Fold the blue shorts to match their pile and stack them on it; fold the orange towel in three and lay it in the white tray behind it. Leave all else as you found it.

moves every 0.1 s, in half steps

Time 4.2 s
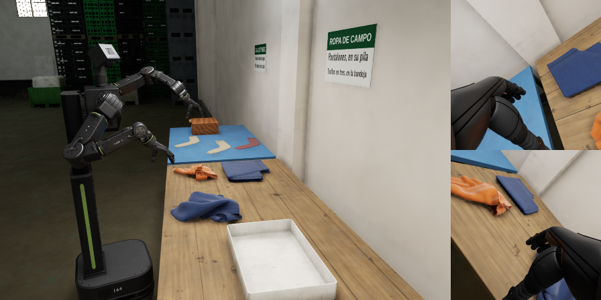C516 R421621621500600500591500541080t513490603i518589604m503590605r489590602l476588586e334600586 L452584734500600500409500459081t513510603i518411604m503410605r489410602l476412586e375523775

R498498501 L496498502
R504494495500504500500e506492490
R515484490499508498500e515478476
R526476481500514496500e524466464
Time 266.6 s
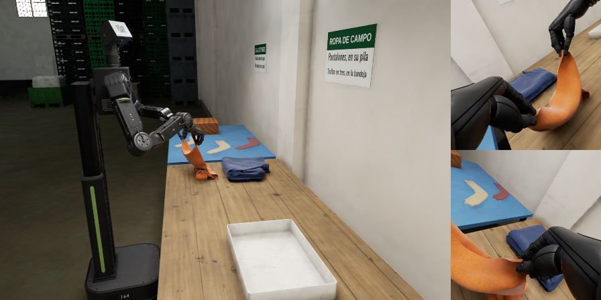C516 R458611684491595528581491558000t513536605i518545606m502543607r490539602l477539592e402592599 L433614727518592465403523511000t513469605i519457606m506458606r489462603l476461592e341575787

R498446476519506501500 L515440510486492499500
R498446474519506501500 L515440510486492499500
R498448476519506501500 L515440510486492499500
R498448476519506501500 L515440510487492500500
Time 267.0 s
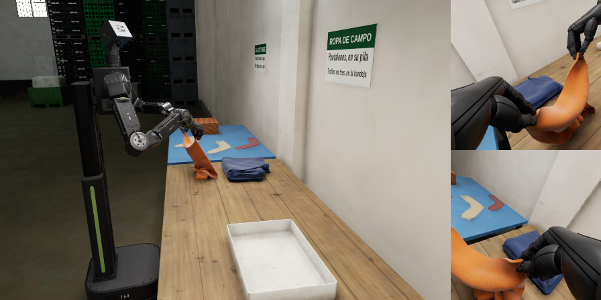C516 R458602680492592539583485553000t513536605i518545606m502543607r490539602l477539592e400590594 L436604728520588458403524504000t513469605i519457606m506458606r489462603l476461592e342571789

R498448476517506502500 L513442511488492499500
R498450476517506502500 L513442511488492499500
R497450477516506500500 L512446510487492498500
R498452479516506500500 L512448510488492499500
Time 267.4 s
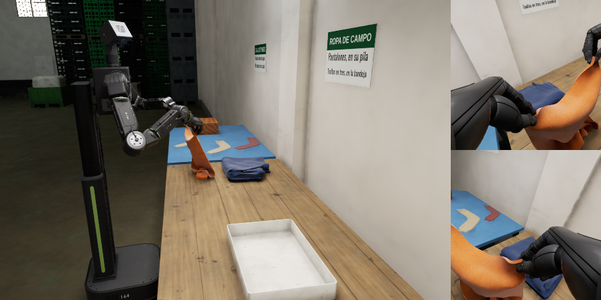C516 R459593677492587549585480549000t513536605i518545606m502543607r490539602l477539592e398589590 L439594730522585453403524498000t512469605i519457606m506458606r489462603l476461592e343569791

R496456480516506500500 L511450508488494499500
R497460481514504501500 L511452508488494499500
R498464483514504501500 L508458507490494498500
R499468485512504501500 L508464507491494500500
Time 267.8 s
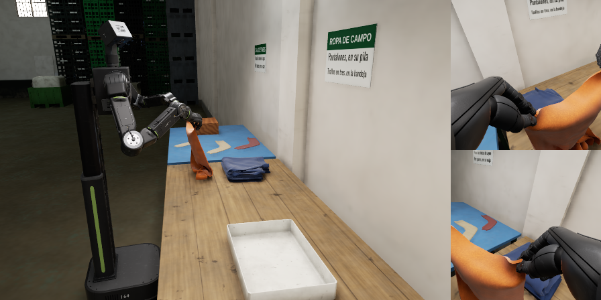C516 R458586674493582556587477544000t513536605i518545606m502543607r490539602l477539592e397587587 L441586732524582448403524493000t512469605i519457606m506458606r489462603l476461592e344567793

R499478489 L505474504
L501486502497498499500
R496496497
hold
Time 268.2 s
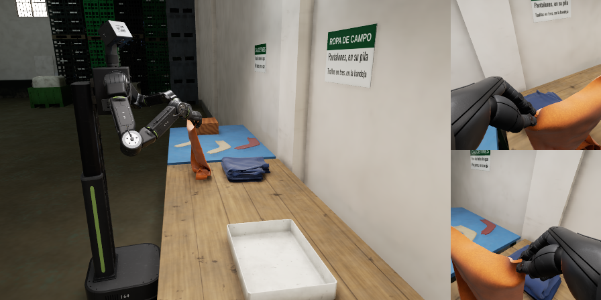C516 R459583673494581559587476542000t513536605i518545606m502543607r490539602l477539592e396587586 L442583732526581446403524490000t512469605i519457606m506458606r489462603l476461592e345566793

R497498499
L497500499
hold
hold
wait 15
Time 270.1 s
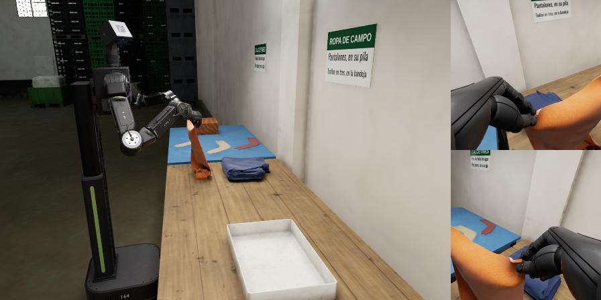C516 R458583673494581559587476542000t513536605i518545606m502543607r490539602l477539592e396587586 L442583732526580446404524490000t512469605i519457606m506458606r489462603l476461592e345566793

B497496499
B492488498
B486480496
B481473495
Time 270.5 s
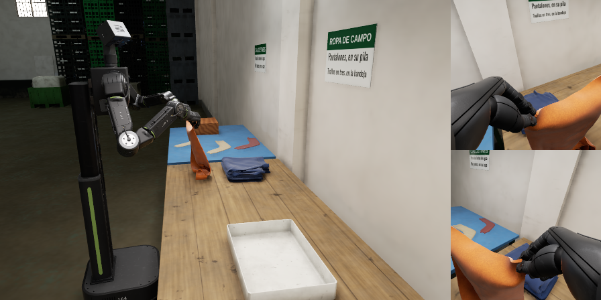C516 R456583666494581558588476542000t513536605i518545606m502543607r490539602l477539592e394587580 L440584726525580446403524491000t512469605i519457606m506458606r489462603l476461592e343566788

B477466493
B473459492
B469454491
B465449491
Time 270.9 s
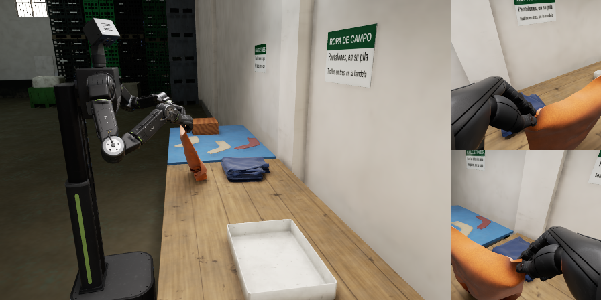C516 R449583642496581559589476539000t513536605i518545606m502543607r490539602l477539592e385587560 L434583702524580446403524494000t512469605i519457606m506458606r489462603l476461592e340566769

B463446490
B461444489
B460442489
B460442489
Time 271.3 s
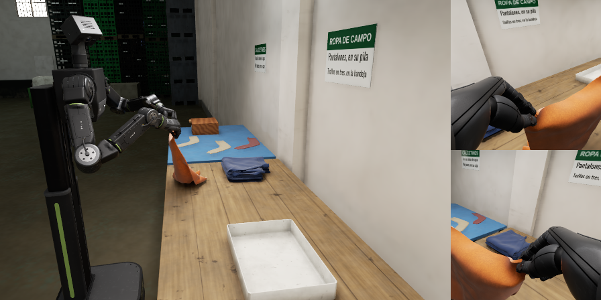C516 R438583610498581559590476537000t513536605i518545606m502543607r490539602l477539592e372587531 L425583671522580445403525497000t512469605i519457606m506458606r489462603l476461592e333566741

B461443489
B462445489
B465448490
B467452491
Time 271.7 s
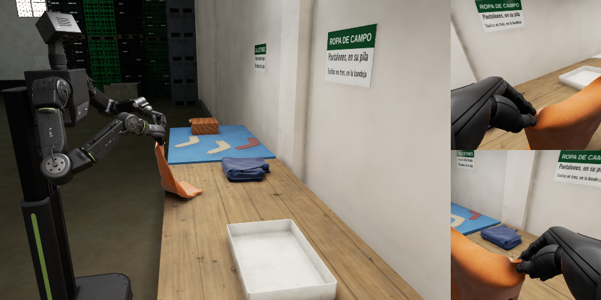C516 R427583580500581559591476534000t513536605i518545606m502543607r490539602l477539592e359587503 L416583641521581444403525500000t512469605i519457606m506458606r489462603l476461592e326566714

B471457492
B475463493
R497498504500500500500 B479470494
B484477495
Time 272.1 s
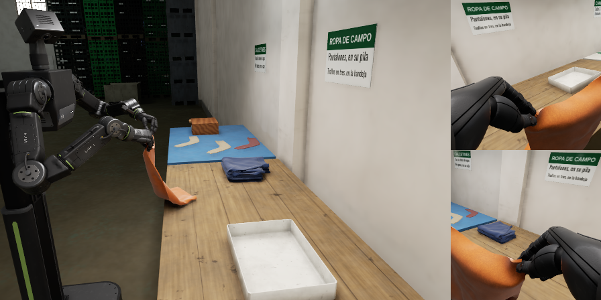C516 R419583561501580559592476532000t513536605i518545606m502543607r490539602l477539592e349587484 L410583622519581444403524502000t512469605i519457606m506458606r489462603l476461592e321566696

R498498505 B490484497
B495492499
hold
hold
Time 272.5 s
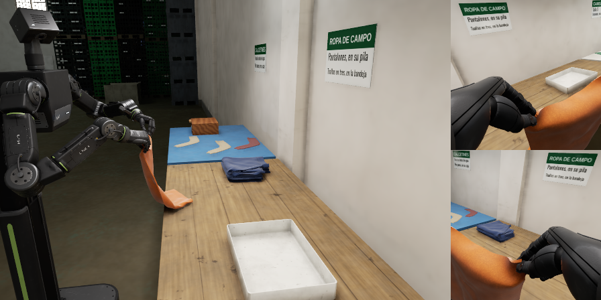C516 R418583558501580559592476532000t513536605i518545606m502543607r490539602l477539592e346587479 L408583619519581444403524502000t512469605i519457606m506458606r489462603l476461592e319566691

hold
hold
hold
hold
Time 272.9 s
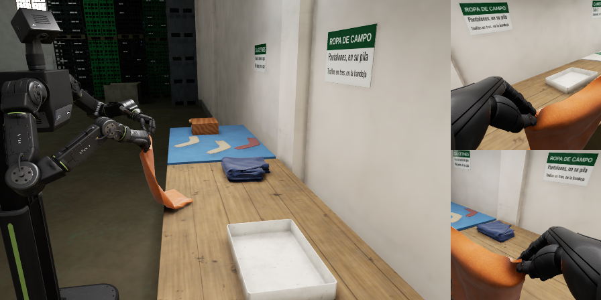C516 R418583558501581559592476532000t513536605i518545606m502543607r490539602l477539592e346587479 L408583619519580444403525502000t512469605i519457606m506458606r489462603l476461592e319566691

hold
hold
hold
hold
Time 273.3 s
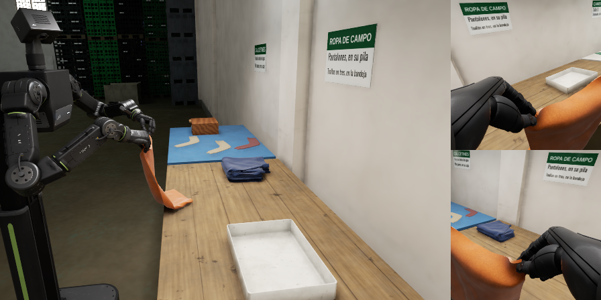C516 R418583558501581559592476532000t513536605i518545606m502543607r490539602l477539592e346587479 L409583619519580444403524502000t512469605i519457606m506458606r489462603l476461592e319566691

hold
hold
hold
hold
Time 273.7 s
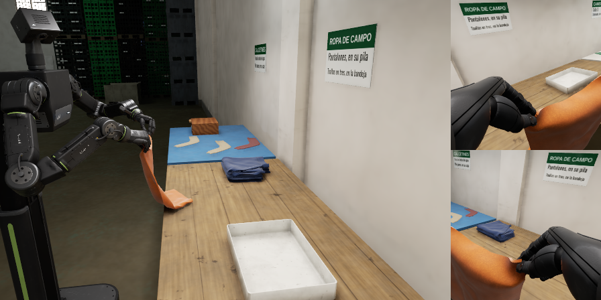C516 R418583558501581559592476532000t513536605i518545606m502543607r490539602l477539592e346587479 L408583619519580444403524502000t512469605i519457606m506458606r489462603l476461592e319566691

hold
hold
hold
hold
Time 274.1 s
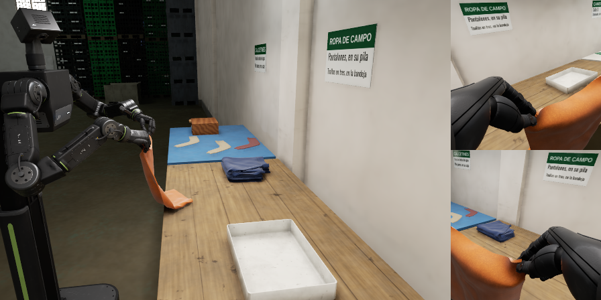C516 R418583558501581559592476532000t513536605i518545606m502543607r490539602l477539592e346587479 L408583619519580444403524502000t512469605i519457606m506458606r489462603l476461592e319566691

hold
hold
hold
hold
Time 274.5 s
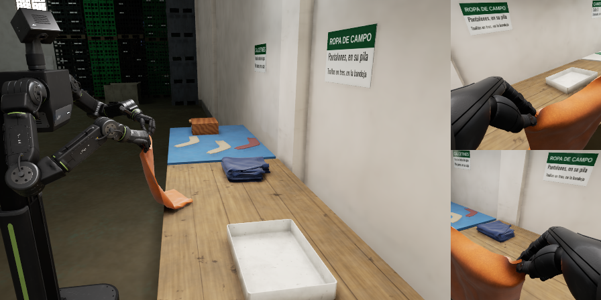C516 R418583558501581559592476532000t513536605i518545606m502543607r490539602l477539592e346587479 L408583619519580444403524502000t512469605i519457606m506458606r489462603l476461592e319566691

hold
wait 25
R497500499 L497500499
R496510497 L496510500
R495522498 L494522501
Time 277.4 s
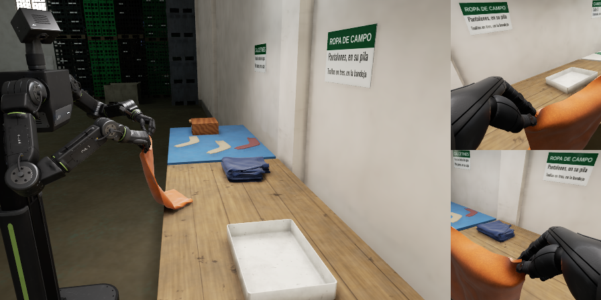C516 R418584558501580559592476532000t513536605i518545606m502543607r490539602l477539592e346587479 L408584619519580444403524502000t512469605i519457606m506458606r489462603l476461592e319566691

R494534497 L492534502501498502500
R494542497499502503500 L492540502
R494546497 L490546503
R492550498 L490548503500498500500
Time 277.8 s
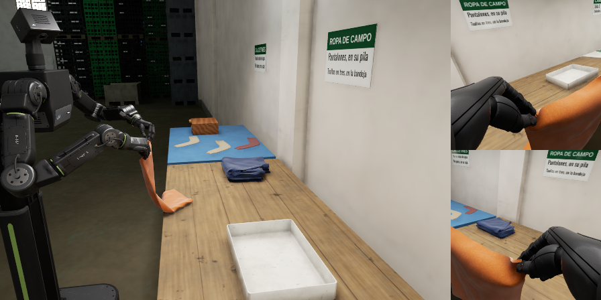C516 R417591558501581559592477531000t513536605i518545606m502543607r490539602l477539592e342588479 L407591620519581444403524501000t512469605i519457606m506458606r489462603l476461592e317568690

R492552498 L490552503499498503500
R492554498498502501500 L490554503
R493554495 L490554503501498502500
R493556495499502503500 L491554505501498502500
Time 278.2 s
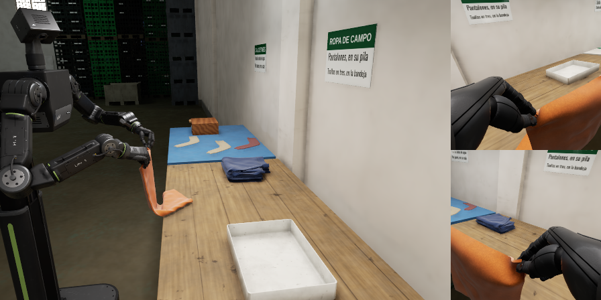C516 R416601557501581559593477530000t513536605i518545606m502543607r490539602l477539592e337589480 L406601620519581444403523500000t512469605i519457606m506458606r489462603l476461592e314571689

R494554497 L491554505501496502500
R494552497 L490554503
R494548497 L490550503
R493546495498502501500 L490546503501498502500
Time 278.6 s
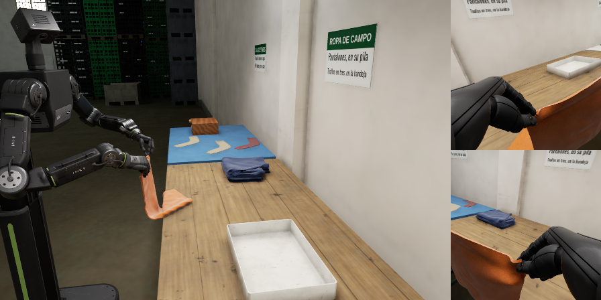C516 R415610557500581559593478530000t513536605i518545606m502543607r490539602l477539592e334590480 L405610621519581444402522499000t512469605i519457606m506458606r489462603l476461592e311574686

R494542497 L491540505
R494536497 L492534502
R495524498 L495522503
hold
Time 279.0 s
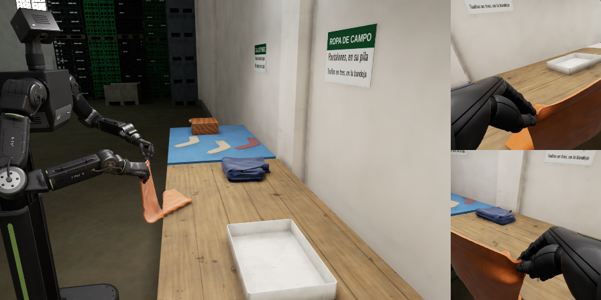C516 R415616557500581558593479530000t513536605i518545606m502543607r490539602l477539592e332590481 L404616622519581445402521498000t512469605i519457606m506458606r489462603l476461592e310575685

L498502501
L497500499
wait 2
R499500498 L498500501
R499512498501500502500e499514503 L498512501e501510502
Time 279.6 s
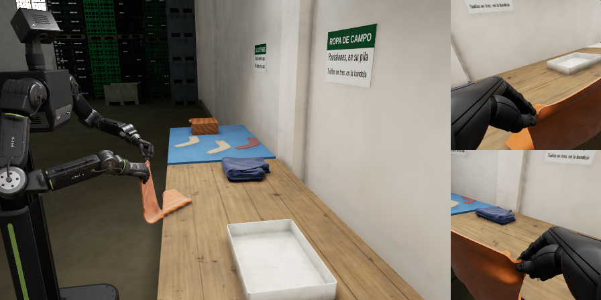C516 R415616557500581558593479530000t513536605i518545606m502543607r490539602l477539592e332590481 L404616622519581445402521498000t512469605i519457606m506458606r489462603l476461592e310576685

R497528499e499532503 L498528501e501528502
R497546499e499548503 L497546499e503546501
R497560499e498554501 L497560499e502556499
R499564498e498556501 L497564499e501558497
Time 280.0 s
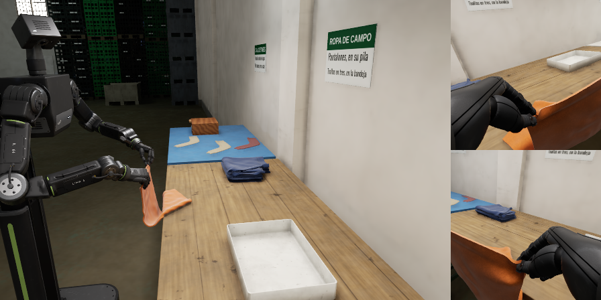C516 R415623557499581559593479530000t513536605i518545606m502543607r490539602l477539592e332597481 L404623622519581445402521498000t512469605i519457606m506458606r489462603l476461592e310582685

R499560498e498554501 L498560501e501556497
R499554498e500552500 L498552501e500552500
R499550498e500552500 L498548501e500550500
R497548499e500552500 L497548499e501550502
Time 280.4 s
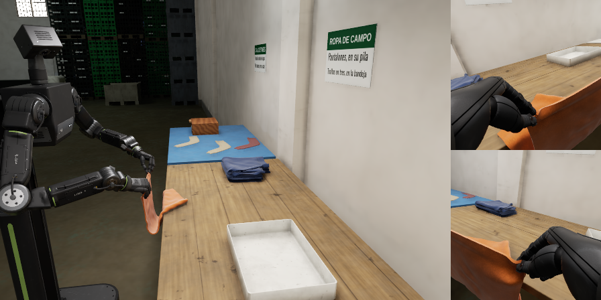C516 R415633557499581559593479530000t513536605i518545606m502543607r490539602l477539592e332606481 L404633622519581445402521498000t512469605i519457606m506458606r489462603l476461592e310591685

R497538499e502552499 L497540499e502548504
R497524499e501538497 L497524499e502536504
Re502520499
hold
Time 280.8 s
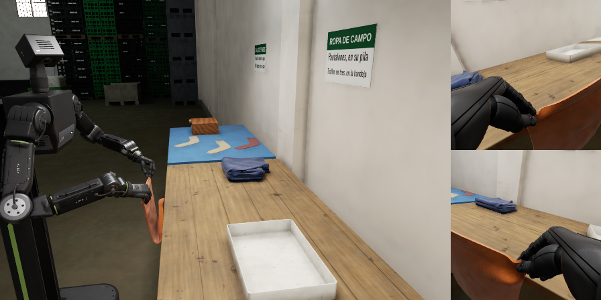C516 R415638557499581559593480529000t513536605i518545606m502543607r490539602l477539592e332613481 L404638622519581445402521498000t512469605i519457606m506458606r489462603l476461592e310598685

L498500501
hold
hold
hold
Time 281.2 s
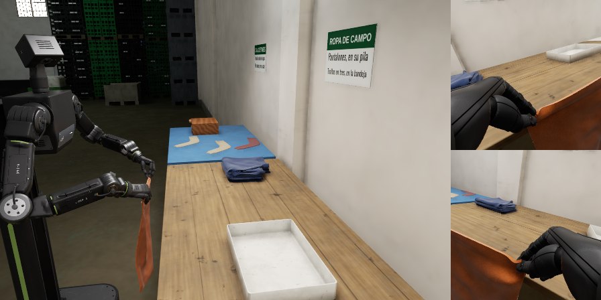C516 R415638557499581559593479530000t513536605i518545606m502543607r490539602l477539592e332613481 L404638622519581445402521498000t512469605i519457606m506458606r489462603l476461592e310598685

R499498498
hold
hold
hold
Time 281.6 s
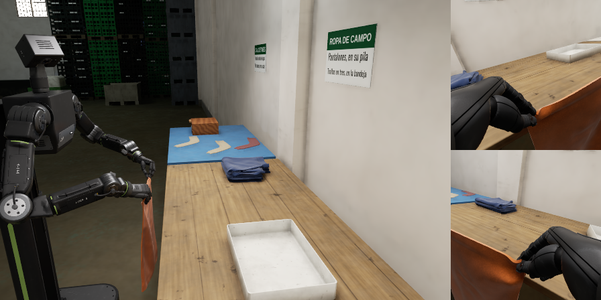C516 R415638556499581559593479530000t513536605i518545606m502543607r490539602l477539592e332613481 L404638622519581445402521498000t512469605i519457606m506458606r489462603l476461592e310598685

hold
hold
hold
hold
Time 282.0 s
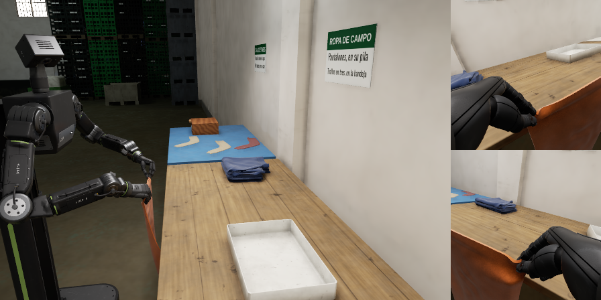C516 R415638556499581559593479530000t513536605i518545606m502543607r490539602l477539592e332613481 L404638622519581445402521498000t512469605i519457606m506458606r489462603l476461592e310598685

hold
hold
hold
hold
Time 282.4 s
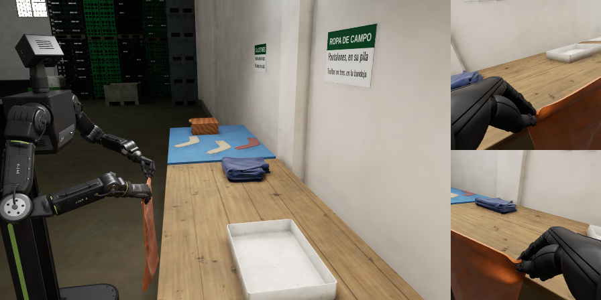C516 R415638556499581559593479530000t513536605i518545606m502543607r490539602l477539592e332613481 L404638622519581445402521498000t512469605i519457606m506458606r489462603l476461592e310598685

hold
hold
hold
hold
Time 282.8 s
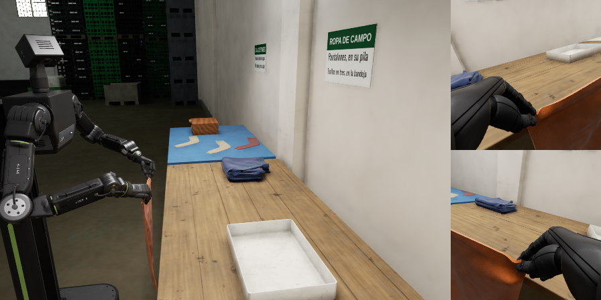C516 R415638556499581559593479530000t513536605i518545606m502543607r490539602l477539592e332613481 L404638622519581445402521498000t512469605i519457606m506458606r489462603l476461592e310598685

hold
B503500500
B511500500
B520500500
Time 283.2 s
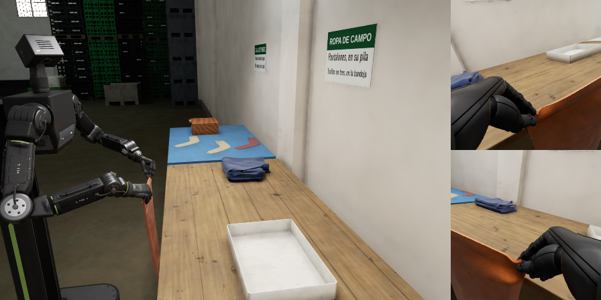C516 R416638557500581559593479530000t513536605i518545606m502543607r490539602l477539592e334613481 L405638622519581445402521498000t512469605i519457606m506458606r489462603l476461592e312598685

B528500500
B536500501
B544501501
B550501501
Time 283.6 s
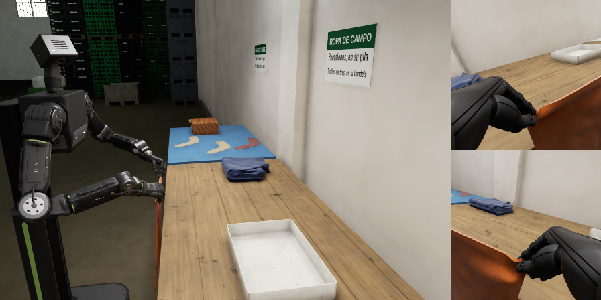C516 R431638559499581559593479530000t513536605i518545606m502543607r490539602l477539592e349613484 L420638624519581445402521498000t512469605i519457606m506458606r489462603l476461592e326598688

B555500500
B558500501
B561500501
B562501501
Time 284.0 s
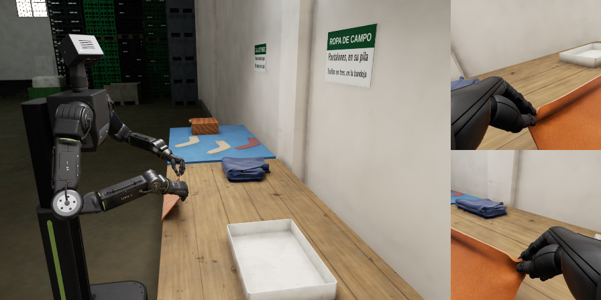C516 R455638564499581559593479530000t513536605i518545606m502543607r490539602l477539592e373613488 L444638629519581445402521498000t512469605i519457606m506458606r489462603l476461592e350598692

B562501501
B560500501
B557500501
B553500500
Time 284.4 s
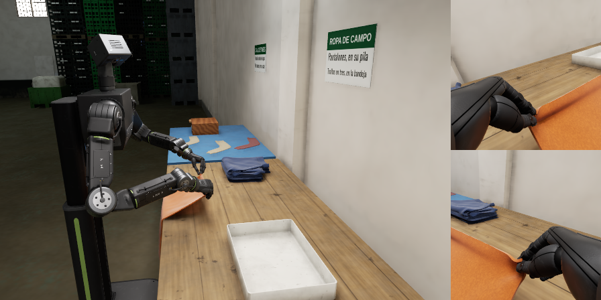C516 R481638568499581559593480530000t513536605i518545606m502543607r490539602l477539592e399613492 L470639634519581445402521497000t512469605i519457606m506458606r489462603l476461592e375598696

B548501500
B541501501
B534500501
B526500500
